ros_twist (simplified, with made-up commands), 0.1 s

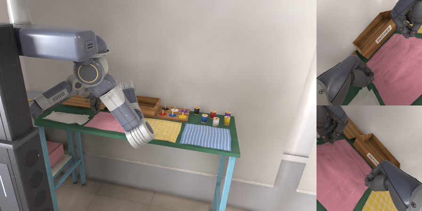R 470 -196 52, 2 0 -100, 97 26 2, 0, tips 14 41 125, 21 50 126, 4 50 125, -12 51 121, -27 53 109. L 471 -4 52, 2 -1 -100, -97 26 -2, 0, tips 14 -40 125, 21 -51 126, 4 -50 125, -12 -51 122, -28 -53 109. Base. Camera -639 -610 631, 90 19 -40, 23 -97 4

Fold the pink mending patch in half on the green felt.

right_twist: {linear: {x: -0.002, y: 0.002, z: 0.004}, angular: {x: 0.00, y: 0.00, z: 0.00}}
right_gripper: {position: 0.000}
right_thumb: {thumb_x: 0.000, thumb_y: 0.000, thumb_z: 0.000}
right_index: {index_x: 0.000, index_y: 0.000, index_z: 0.000}
right_middle: {middle_x: 0.000, middle_y: 0.000, middle_z: 0.000}
right_ring: {ring_x: 0.000, ring_y: 0.000, ring_z: 0.000}
right_little: {little_x: 0.000, little_y: 0.000, little_z: 0.000}
left_twist: {linear: {x: -0.002, y: 0.002, z: -0.004}, angular: {x: 0.00, y: 0.00, z: 0.00}}
left_gripper: {position: 0.000}
left_thumb: {thumb_x: 0.010, thumb_y: -0.088, thumb_z: -0.030}
left_index: {index_x: -0.010, index_y: 0.043, index_z: -0.015}
left_middle: {middle_x: 0.000, middle_y: 0.019, middle_z: -0.012}
left_ring: {ring_x: 0.000, ring_y: 0.000, ring_z: 0.000}
left_little: {little_x: 0.000, little_y: 0.000, little_z: 0.000}
cmd_vel: {linear: {x: 0.000, y: 0.000}, angular: {z: 0.00}}
